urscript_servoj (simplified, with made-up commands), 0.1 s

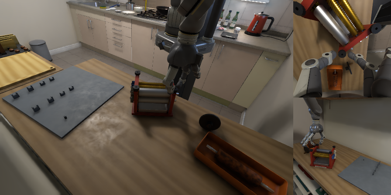R joints -34 22 18 110 -24 57 -152, 386 378 164, 0 0 -100, -97 -23 0, 35, tips 0 -30 176, 30 125 157, 0 28 177, -30 125 157. Torso joints 791. Base. Camera 745 682 480, -45 -62 -65, -84 54 7
servoj([-0.5982, 0.3876, 0.3101, 1.9246, -0.4184, 0.9905, -2.6457])
rq_move(196)
set_thumb([0.000, -0.030, 0.176])
set_index([0.030, 0.125, 0.157])
set_middle([0.000, 0.028, 0.177])
set_ring([-0.030, 0.125, 0.157])
set_torso([0.791])
set_base([0.000, 0.000, 0.0000])

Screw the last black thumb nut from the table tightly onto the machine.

servoj([-0.5895, 0.3907, 0.3202, 1.9247, -0.4248, 0.9889, -2.6924])
rq_move(197)
set_middle([0.000, 0.029, 0.177])
set_ring([-0.030, 0.124, 0.157])
set_base([0.000, 0.000, -0.0001])
